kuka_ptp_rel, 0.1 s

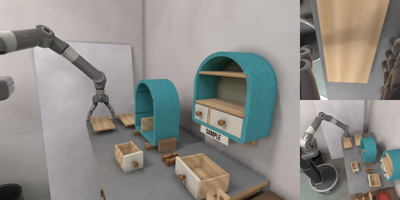R joints -51 70 -41 87 43 55 -21, 615 231 77, 0 0 -100, 99 -13 0, 152, tips 0 -93 176, 30 90 178, 0 91 178, -30 90 178. Torso joints 974. Base. Camera 287 -927 466, 53 82 -22, 84 -54 1

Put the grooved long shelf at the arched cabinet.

PTP_REL {A1 0.10, A2 0.18, A3 0.13, A4 -0.06, A5 0.18, A6 -0.18, A7 -0.05}
SET_thumb({thumb_x 0.0, thumb_y 2.6, thumb_z 0.1})
SET_index({index_x 0.0, index_y -2.4, index_z -0.2})
SET_middle({middle_x 0.0, middle_y -2.0, middle_z 0.0})
SET_ring({ring_x 0.0, ring_y -1.6, ring_z -0.3})
